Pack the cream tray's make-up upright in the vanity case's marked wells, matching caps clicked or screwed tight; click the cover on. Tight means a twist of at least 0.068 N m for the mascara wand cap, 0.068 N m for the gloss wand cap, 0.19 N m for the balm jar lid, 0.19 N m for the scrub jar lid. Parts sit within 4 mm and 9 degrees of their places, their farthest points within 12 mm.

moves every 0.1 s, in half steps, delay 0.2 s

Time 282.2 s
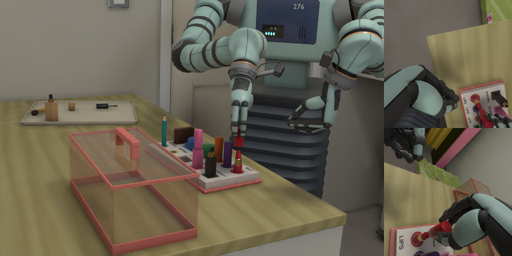C516 R534567490500600500472500404014t512525604i520551605m505553605e504538577 L559558476421547540458412521000t510466603i518462604m503458605e623528527

hold
hold
R501504502497500499500
R501510502495500498500
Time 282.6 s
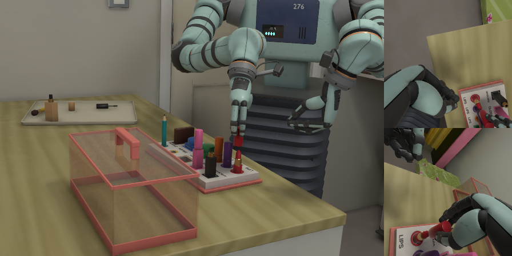C516 R534567491500600500472500404014t512525604i520551605m505553605e504538577 L559558476421547540458412521000t510466603i518462604m503458605e623528527

R501512502497500497500
R501514502
R501522504
R500530504
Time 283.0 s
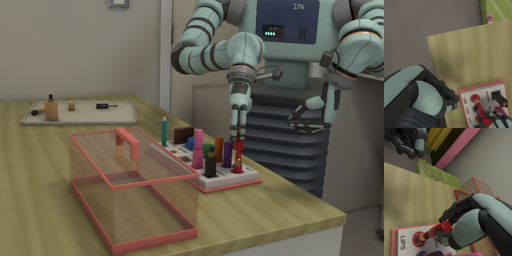C516 R534571490502600498472499404014t512525604i520551605m505553605e503540578 L559558476421547540458412521000t510466603i518462604m503458605e623528527

R499526503
R501518502
R501514502
R499510503
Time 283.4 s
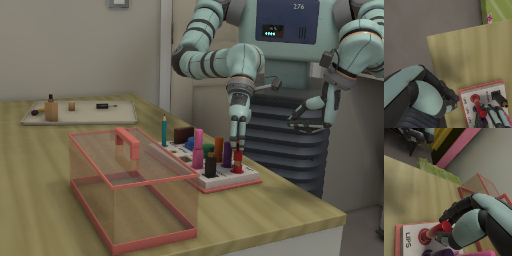C516 R534577490501600498472499404014t512525604i520551605m505553605e504542579 L559558476421547540458412521000t510466603i518462604m503458605e623528527

hold
hold
hold
Rt502516496i499492498m500493498
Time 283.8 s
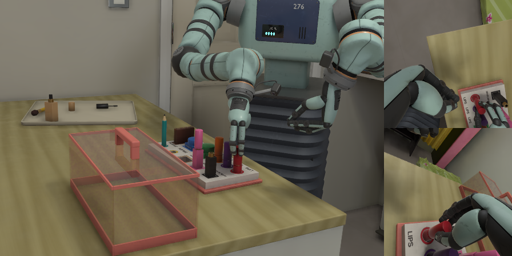C516 R534578490501600498472499404014t512525604i520551605m505553605e504542579 L559558476421547540458412521000t510466603i518462604m503458605e623528527

R501500504t504527489i498486495m500488494
Rt505535482i497482492m499484491
Rm499483491
R499500503i496482492
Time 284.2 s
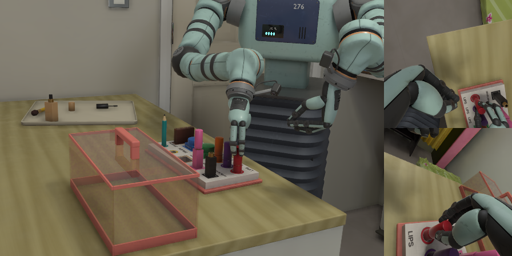C516 R534578491501600498472499404011t513528604i520550605m504552604e504542579 L559558476421547540458412521000t510466603i518461604m503458605e623527527

R499504503t504532483m502483491
R499508503
R499514503
R499520503t500533482m500484492
